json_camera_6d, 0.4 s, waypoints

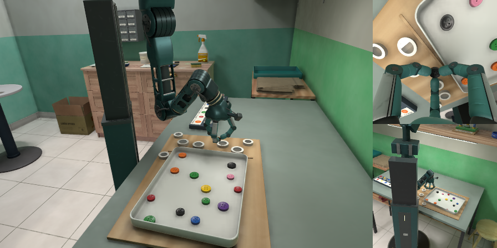R 120 60 915, 3 92 40, -98 10 -15, 19, tips 0 -17 136, 15 9 136, -16 9 136. Base. Camera 509, -4 -91 -41
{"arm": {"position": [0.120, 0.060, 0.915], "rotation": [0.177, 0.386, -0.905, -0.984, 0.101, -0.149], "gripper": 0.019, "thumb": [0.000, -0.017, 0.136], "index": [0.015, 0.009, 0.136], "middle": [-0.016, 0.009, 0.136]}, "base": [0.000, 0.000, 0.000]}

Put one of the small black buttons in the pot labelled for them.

{"arm": {"position": [0.176, 0.004, 1.036], "rotation": [0.439, 0.348, -0.828, -0.898, 0.211, -0.387], "gripper": 0.004, "thumb": [0.000, -0.012, 0.133], "index": [0.006, 0.004, 0.130], "middle": [-0.007, 0.004, 0.130]}, "base": [0.000, 0.000, 0.000]}
